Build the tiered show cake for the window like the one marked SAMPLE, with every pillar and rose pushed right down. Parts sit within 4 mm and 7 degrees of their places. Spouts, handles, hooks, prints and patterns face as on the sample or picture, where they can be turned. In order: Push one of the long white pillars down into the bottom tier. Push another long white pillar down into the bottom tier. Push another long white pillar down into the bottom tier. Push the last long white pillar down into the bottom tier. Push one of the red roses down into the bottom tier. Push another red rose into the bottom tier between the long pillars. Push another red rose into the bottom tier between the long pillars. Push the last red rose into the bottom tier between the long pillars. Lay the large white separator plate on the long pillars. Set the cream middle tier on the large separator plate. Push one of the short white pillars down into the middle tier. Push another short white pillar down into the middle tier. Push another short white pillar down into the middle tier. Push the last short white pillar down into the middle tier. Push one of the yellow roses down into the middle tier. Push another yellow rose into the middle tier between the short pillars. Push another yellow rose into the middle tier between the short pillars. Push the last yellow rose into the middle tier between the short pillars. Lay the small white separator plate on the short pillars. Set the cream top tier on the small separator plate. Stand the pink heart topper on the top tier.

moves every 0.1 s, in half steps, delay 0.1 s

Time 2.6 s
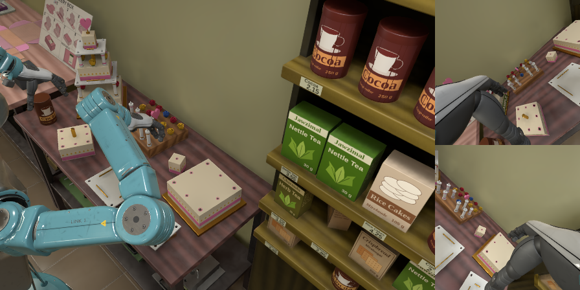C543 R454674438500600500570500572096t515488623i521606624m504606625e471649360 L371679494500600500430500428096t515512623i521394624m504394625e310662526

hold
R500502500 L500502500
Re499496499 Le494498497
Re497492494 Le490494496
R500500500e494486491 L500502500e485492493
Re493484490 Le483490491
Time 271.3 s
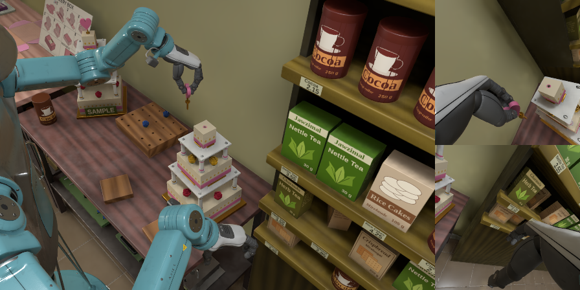C543 R513693368500600501595499530080t515499625i521594626m504594625e463651292 L485649475501600500406501467004t516464624i524445626m507444625e412647493

R501482502498500501500e488494510 L503482500e495480481
Re494504508 L501496502498500501500e498496486
hold
hold
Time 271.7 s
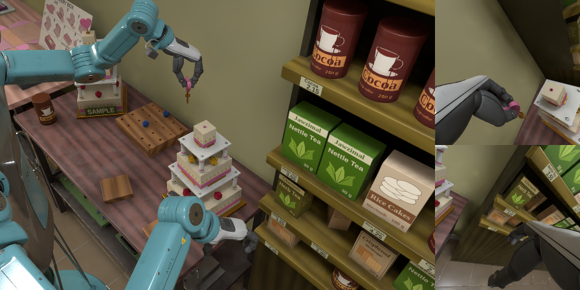C543 R513688369500600500595500530080t515499625i521594626m504594625e461650294 L485645474500600500405500467004t516464624i524445626m507444625e411643490

hold
hold
L504498492500496500500
L510496481500490500500e510484494
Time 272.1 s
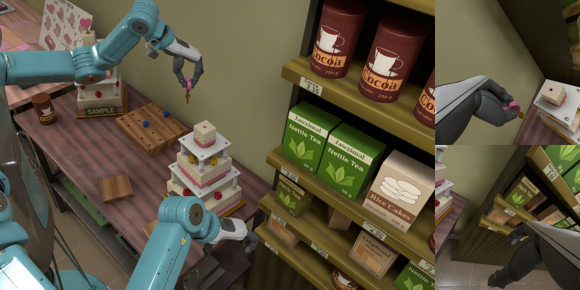C543 R513688369500600500595500530080t515499625i521594626m504594625e461650294 L485645475500600500406500467004t516464624i524445626m507444625e412643490

L520494462500484500500e519468489
L527492448502478499500e527454480
L534490438502472499500e536446465
L537488432500468500500e540442451
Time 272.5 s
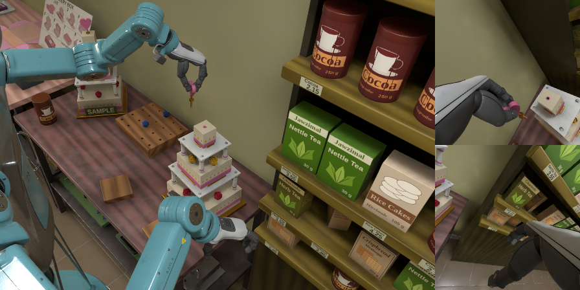C543 R513688369500600500595500530080t515499625i521594626m504594625e461650294 L489644467500600500410500457004t516464624i524445626m507444625e415638487

L536492434500470500500e536442449
L531496443500474500500e528446453
L520510465500484500500e514466473
L508520485499494498500e505488493
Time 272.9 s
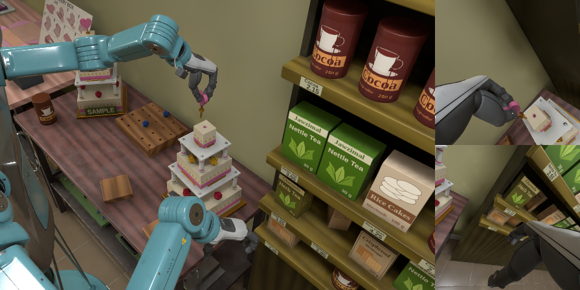C543 R513688369500600500595500530080t515499625i521594626m504594625e461650294 L497643454499600500421500439004t516464624i524445626m507444625e423625477

R500500500 L502516496499498498500e498498504
hold
hold
L500504500500498497500
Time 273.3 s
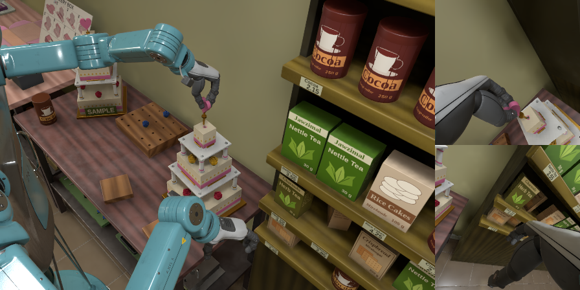C543 R513688369500600500595500530080t515499625i521594626m504594625e461650294 L498646452500600500423500436004t516464624i524445626m507444625e423624476

L501508502501494494500e498498507
L501510502501492494500e498494507
L500510500502492496500e497496505
L498514501e498498504
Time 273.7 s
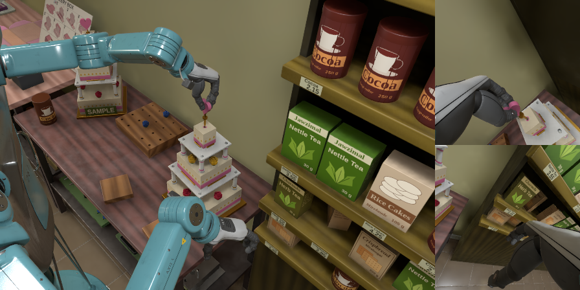C543 R513688369500600500595500530080t515499625i521594626m504594625e461650294 L498647452503600500426502433004t516464624i524445626m507444625e423623477

L498516501e498500507
Le498500504
L500506500500500500500
hold
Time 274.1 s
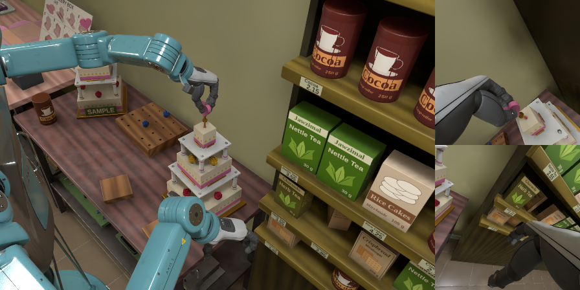C543 R513688369500600500595500530080t515499625i521594626m504594625e461650294 L498649452504600501427503432004t516464624i524445626m507444625e422623478

hold
L500518500
L500530500
L500540500
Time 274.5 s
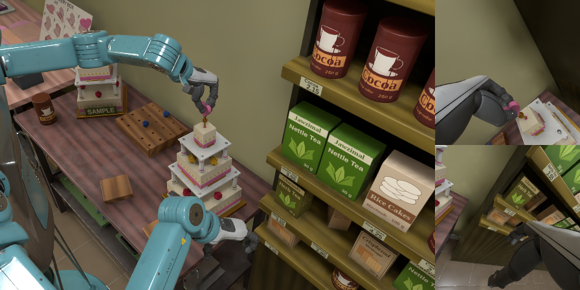C543 R513688368500600500595500530080t515499625i521594626m504594625e461650294 L498651452504600501427504432004t516464624i524445626m507444625e422625478

L500540500
L500530500
hold
L501508502
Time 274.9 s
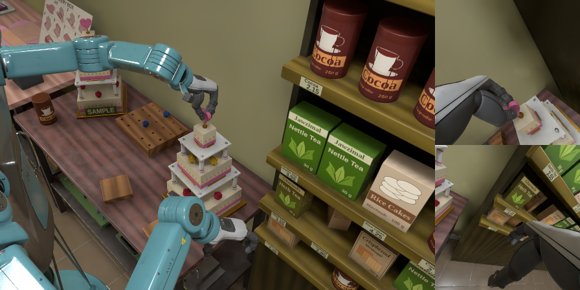C543 R513688368500600500595500530080t515499625i521594626m504594625e461650294 L498655452504600501427504432004t516464624i524445626m507444625e422627478

L501504502
hold
L500504500
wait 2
Lt501490497i499506498m499504498
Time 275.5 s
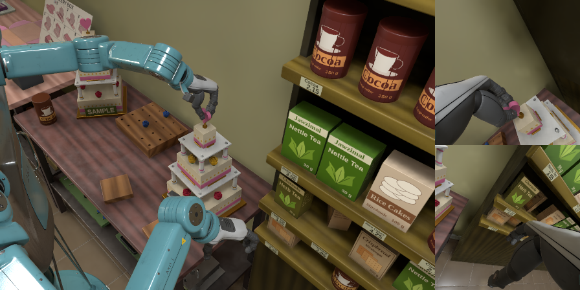C543 R513688368500600500595500530080t515499625i521594626m504594625e461650294 L498655452504600501427504432006t516465624i525445626m507443625e422627478

Lt500499500i500501500m500501500
Lt500501500i500499500m500499500
Lt500501500i499498500m500498500
Lt500502500i499498500m500498500
Lt500502500i500497500m500497500
Lt500509500i500489499m500492500
Lt500512500i500485500m500488500
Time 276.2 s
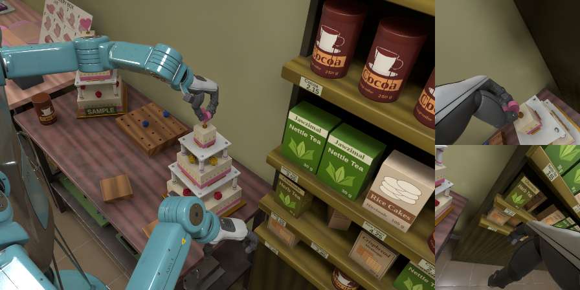C543 R513688368500600500595500530080t515499625i521594626m504594625e461650294 L498656452504600501427503432011t516467624i524442626m507441625e422627478

Lt500509500i500488499
hold
hold
Lm499499500
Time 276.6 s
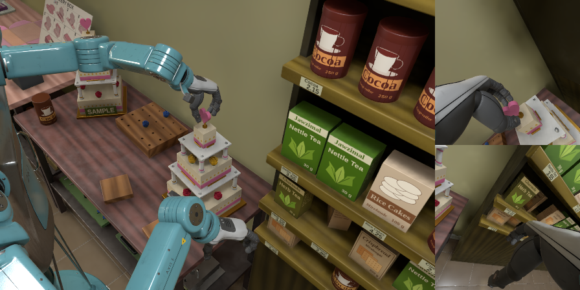C543 R513688368500600500595500530080t515499625i521594626m504594625e461650294 L498655452504600501427503432033t516477624i524429625m507429625e422627478

L500490500
L500472500
L494450508e499458508
L484428521e488430526
L468432545e470424551
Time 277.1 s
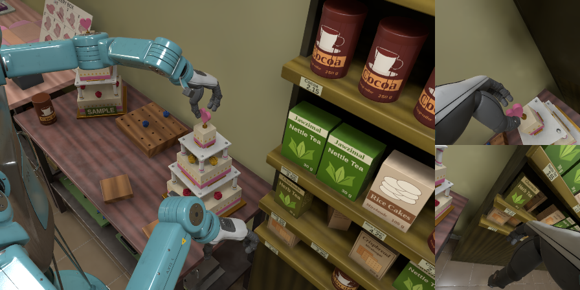C543 R513688368500600500595500530080t515499625i521594626m504594625e461650294 L497648453504600501427503432034t515478624i524429625m506429625e421619480

L448460569e451448575
L434486586e438484588
L431494592e431504586
L432498588e429510577
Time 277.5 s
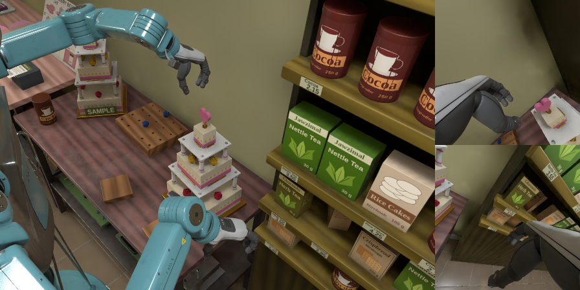C543 R513688368500600500595500530080t515499625i521594626m504594625e461650294 L488640466504600501427504432034t515477624i524429625m506429625e412612493

L436502585
L449516566
L472530539
L492530515
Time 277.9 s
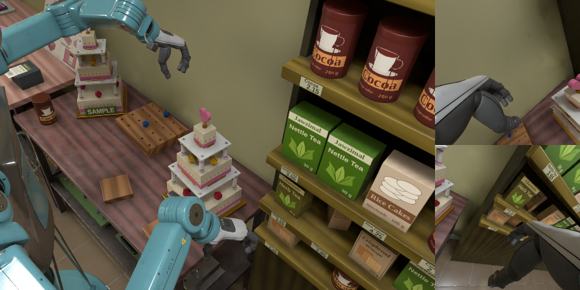C543 R513688369500600500595500530080t515499625i521594626m504594625e461650294 L474642484504600501427504432034t515477624i524429625m506429625e396616509

L498518504
hold
hold
hold
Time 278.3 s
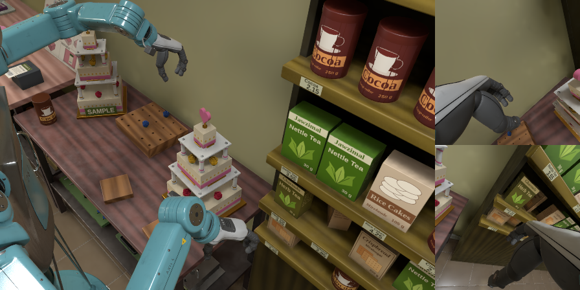C543 R513688368500600500595500530080t515499625i521594626m504594625e461650294 L473645485504600501427503432034t515477624i524429625m506429625e396618509

hold
hold
hold
hold
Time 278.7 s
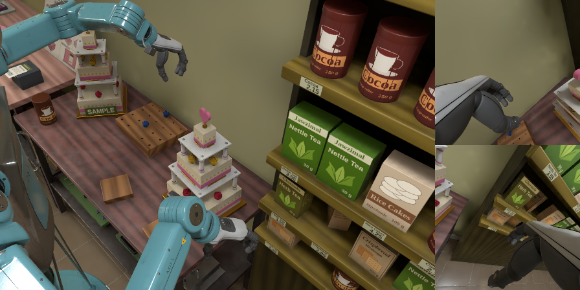C543 R513688369500600500595500530080t515499625i521594626m504594625e461650294 L473645485504600501427503432034t515477624i524429625m506429625e396618509

hold
hold
hold
hold
